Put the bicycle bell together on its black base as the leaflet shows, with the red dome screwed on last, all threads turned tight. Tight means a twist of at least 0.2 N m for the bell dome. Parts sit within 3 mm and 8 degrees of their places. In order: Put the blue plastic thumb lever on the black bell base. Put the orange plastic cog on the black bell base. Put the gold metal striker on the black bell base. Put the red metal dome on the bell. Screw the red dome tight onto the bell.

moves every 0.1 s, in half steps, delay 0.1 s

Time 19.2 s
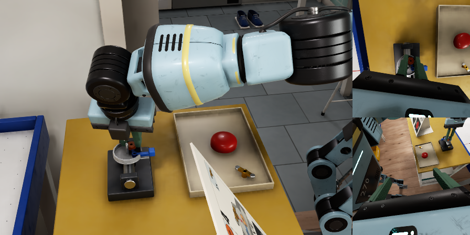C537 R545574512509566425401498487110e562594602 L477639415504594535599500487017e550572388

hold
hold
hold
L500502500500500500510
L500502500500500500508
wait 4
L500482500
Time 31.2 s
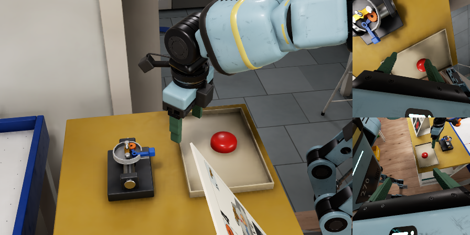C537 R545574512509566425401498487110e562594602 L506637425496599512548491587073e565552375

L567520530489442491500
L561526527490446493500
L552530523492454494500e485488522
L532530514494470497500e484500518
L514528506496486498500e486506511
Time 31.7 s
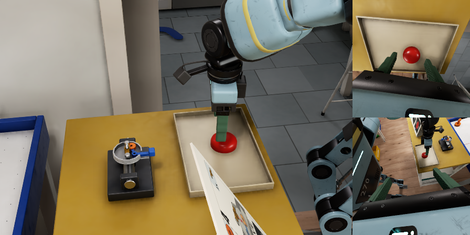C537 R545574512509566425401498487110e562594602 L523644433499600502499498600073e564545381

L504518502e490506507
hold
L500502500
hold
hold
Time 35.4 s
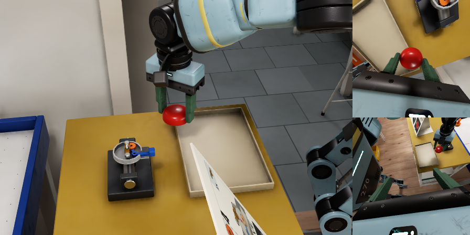C537 R545574512509566425401498487110e561594601 L498638436500600500411500546057e553554390

L457482475500436500500e490514507
L460484466500436500500e494516500
L462482459499436501500
L465482454499438501500
L469482450500438500500
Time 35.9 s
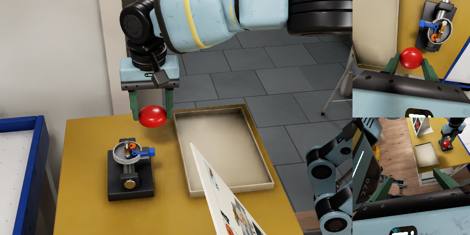C537 R545574512509566425401498487110e561594601 L486633429500600501401500487057e551556392

L470484445500438500500
L469486447500438500500
L472492450499442499500e493514504
L474498455499448499500e493514507
L483512467499464501500e493512504
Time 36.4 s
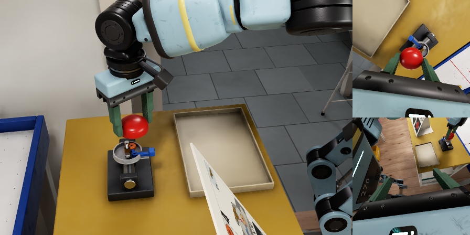C537 R545574512509566425401498487110e561594601 L477629415500600501424501435057e550556393

L489522483499480501500
L496514493
L499506499500498500500
L500502500
hold
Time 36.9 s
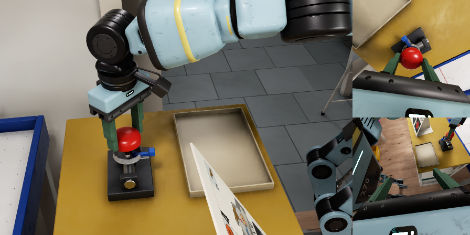C537 R545574512509566425401498487110e562594602 L475632410500600500437500422057e548559394

hold
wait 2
L500508500
L501518501
L501522501
L500518500
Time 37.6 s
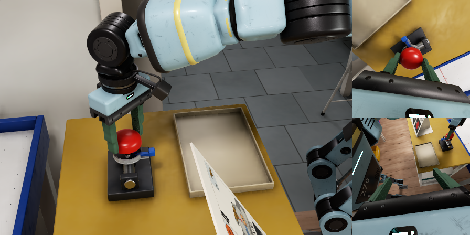C537 R545574512509566425401498487110e562594602 L475634410500600500437500422057e548560394

L500512500
L500508500
hold
L500508500
hold
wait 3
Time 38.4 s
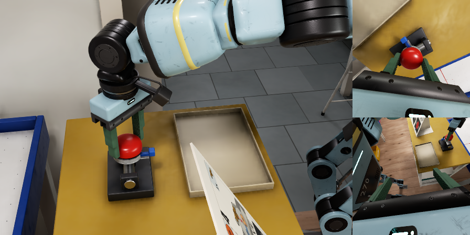C537 R546574512509566425401498487110e562594602 L475637410500600500437500422057e548561394

hold
L499508501500544500500
L499508501500588500500
L500508500500606500500e500516492
L500508500500608500500e500520489
L500508500501610499500
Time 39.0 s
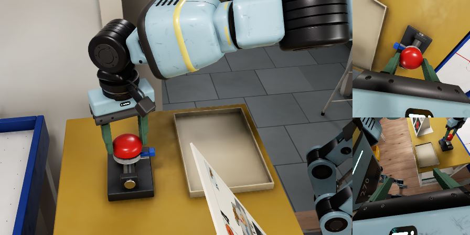C537 R546574512509566425401498487110e562594602 L475637410500600500404500472057e548562393

L499508501501610499500
L499508501500610500500
L500508500500608500500
L500508500501608499500e503512494
L500508500501610499500e502518493
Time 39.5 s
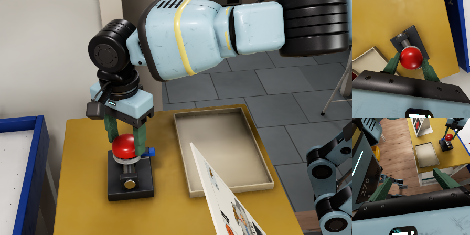C537 R546574512509566425401498487110e562594602 L475637410500600500424500565057e548564392

L500508500500610500500e500514494
L499508501501608501500e500512494
L499508501503608500500e500510497
L500508500501610499500e500512497
L500506500501610499500e500510497
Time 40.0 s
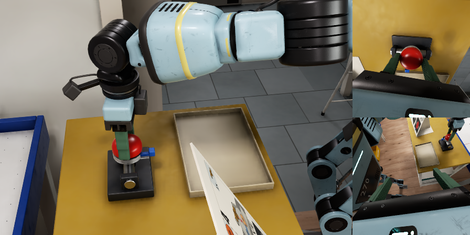C537 R546574512509566425401498487110e562594602 L475637410500600500514500599057e548567391

L500506500503608500500
L500506500503608500500
L500506500501610499500
L500506500501610499500e500514497
L500506500501610499500
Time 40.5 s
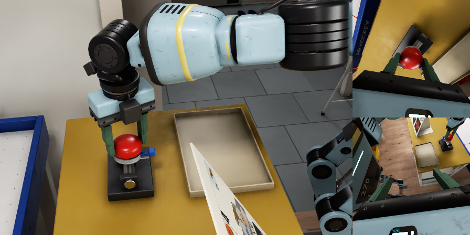C537 R546574512509566425401498487110e561594602 L475637410500600500591501541057e549568390

L500506500501610499500
L500506500500608500500
L500506500500608500500e500510497
L500506500500610500500
L500506500500610500500
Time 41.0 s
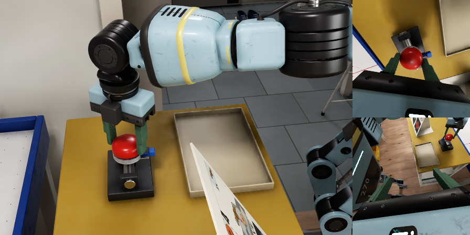C537 R546574512509566425401498487110e562594602 L475637410499600500584501446057e549570389

L500506500500610500500e497508500
L500506500500608500500
L500506500500600500500
L500506500500566500500
hold
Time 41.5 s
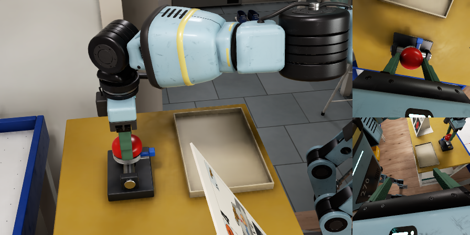C537 R546574512509566425401498487110e562594602 L475637410500600500506500400057e549571389

hold
hold
L500506500500502500510
hold
hold
hold
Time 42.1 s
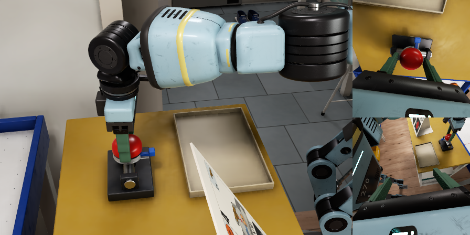C537 R545574512509566425401498487110e562594602 L475638410500600500500500400067e549571389

L499496501
L499494501e496506501
L500494500500476500500
L501500499499434499500
L500500500500408500500
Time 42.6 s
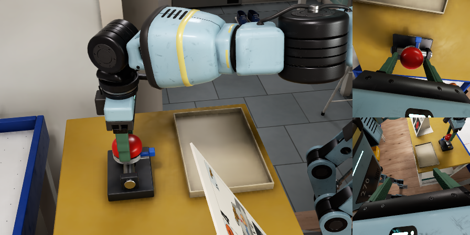C537 R545574512509566425401498487110e561594602 L475637410500600500507500400067e549571389

L500500500500398500500e499498501
L500500500500396500500
L500500500500396500500
L500500500500396500500e499496501
L500500500500396500500
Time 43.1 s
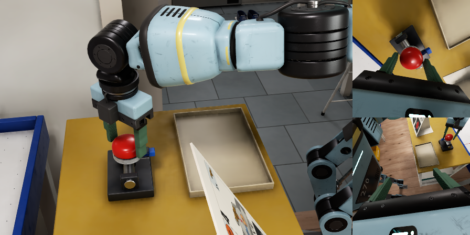C537 R545574512509566425401498487110e562594602 L475637410500600500584500445067e549570390

L500502500500396500500
L499500501500398500500e499500501
L500500500500398500500
L501500499500396500500
L500498500500396500500
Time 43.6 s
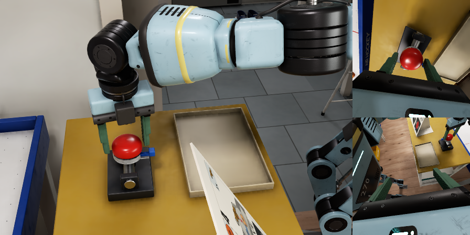C537 R545574512509566425401498487110e561594601 L475637410500600500593500537067e549569390

L501500501499396499500e498496504
L500500500499396499500
L500502500500396500500
L499500499500398500500
L500500500500398500500e497496503
